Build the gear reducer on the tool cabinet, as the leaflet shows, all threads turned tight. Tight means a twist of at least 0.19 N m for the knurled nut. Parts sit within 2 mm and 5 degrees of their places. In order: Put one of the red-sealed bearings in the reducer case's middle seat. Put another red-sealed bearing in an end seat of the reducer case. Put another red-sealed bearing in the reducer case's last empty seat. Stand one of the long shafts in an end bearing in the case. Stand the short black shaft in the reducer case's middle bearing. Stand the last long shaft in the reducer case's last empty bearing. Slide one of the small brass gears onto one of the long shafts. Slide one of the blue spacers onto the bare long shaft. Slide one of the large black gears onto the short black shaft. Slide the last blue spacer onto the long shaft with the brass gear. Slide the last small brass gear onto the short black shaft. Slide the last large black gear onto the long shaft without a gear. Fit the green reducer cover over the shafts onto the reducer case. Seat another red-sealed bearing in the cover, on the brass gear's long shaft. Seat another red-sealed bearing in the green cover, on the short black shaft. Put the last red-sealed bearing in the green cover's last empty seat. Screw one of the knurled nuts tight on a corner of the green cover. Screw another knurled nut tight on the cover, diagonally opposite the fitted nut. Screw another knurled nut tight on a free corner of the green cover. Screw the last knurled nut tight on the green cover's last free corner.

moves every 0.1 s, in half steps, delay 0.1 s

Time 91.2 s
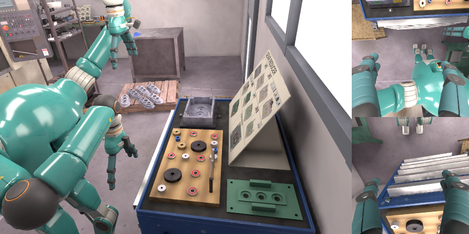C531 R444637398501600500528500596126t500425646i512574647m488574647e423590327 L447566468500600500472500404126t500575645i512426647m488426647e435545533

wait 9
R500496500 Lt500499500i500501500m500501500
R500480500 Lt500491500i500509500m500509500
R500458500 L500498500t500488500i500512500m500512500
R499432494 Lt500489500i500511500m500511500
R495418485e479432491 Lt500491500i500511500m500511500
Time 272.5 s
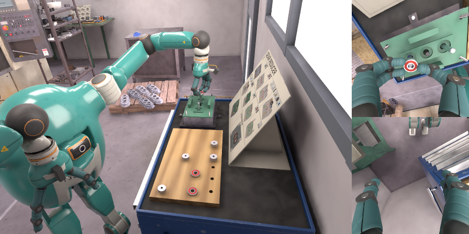C531 R423616349500600500559500581126t500425646i512574647m488574647e369577300 L518621492497600501443499418021t500521630i512483630m488483630e461574536

L498490496499500494500t500502500i500498500m500498500
L497490498t500503500i500497500m500497500
L498496499t500501500i500497500m500497500
hold
Lt500493500i500505500m500504500
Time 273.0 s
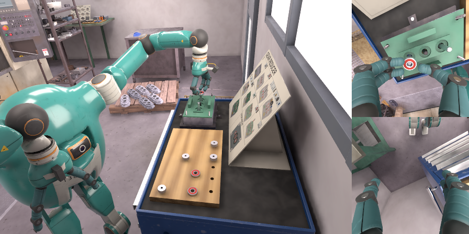C531 R423616349501600500559500581126t500425646i512574647m488574647e369577300 L518619491499600500443500418025t500523630i512481631m488481631e460574537

Li500505500
Lt500494500i500505500m500505500
Lt500496500i500505500m500505500
Li500505500m500505500
Lt500497500
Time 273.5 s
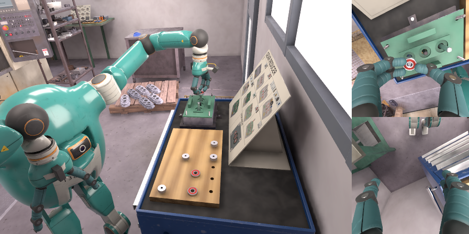C531 R423616349500600500559500581126t500425646i512574647m488574647e369577300 L518619491499600500443500418014t500516630i512485631m488485631e460574537

Lt500497500i500502500
Lt500497498i500503499m500503499
L500502500t500498500i500501500m500501500
L500510500t500497498i500503499m500503499
L500518500t500500501i500499500m500499500
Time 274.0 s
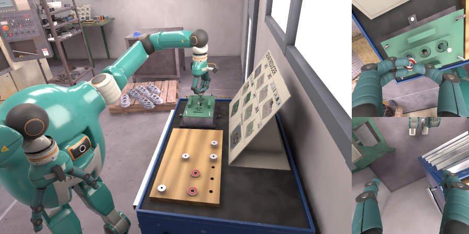C531 R423616349500600500559500581126t500425646i512574647m488574647e369577300 L518619491499600500443500418005t500512629i512490630m488490630e460574537

L500522500m500499501
L499528502500500500500
L499534502t500502502i500497502
L501538503t500502503i500497503m500497503
L502538501t500503503i500496503
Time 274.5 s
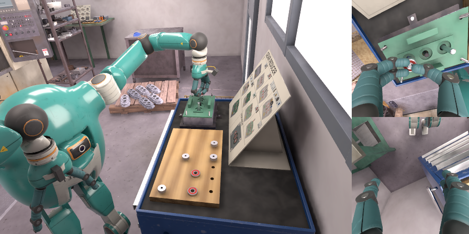C531 R423616349501600500559500581126t500425646i512574647m488574647e369577300 L518623491500600500443500418003t500511628i512491628m488490629e459573537

L500538500t500503504i500497504
L500536500t500503504i500497504m500497504
L499534502i500497504m500496504
L499526502t500504504
Lt500504504i500496504m500496504
